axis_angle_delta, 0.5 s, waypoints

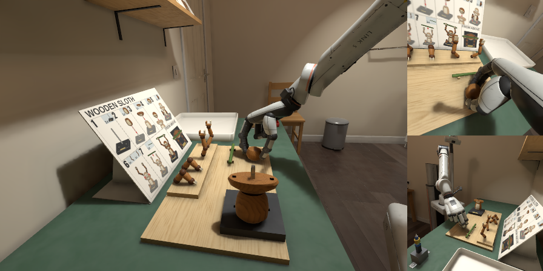R 546 -153 48, 7 25 -96, 96 -27 0, 46, tips 21 32 176, 34 98 178, 9 100 178, -14 58 83, -30 58 75. Camera 315 462 360, 55 -75 -35, -82 -57 -6

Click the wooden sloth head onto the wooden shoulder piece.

position: -2.3 6.3 6.9; rotation: -0.01 -0.03 1.00 9.7; gripper: 3.2; thumb: 0.2 2.8 -0.7; index: -0.3 -1.4 -0.4; middle: 0.0 -1.5 -0.5; ring: -0.1 0.2 -0.4; little: -0.1 0.1 -0.3
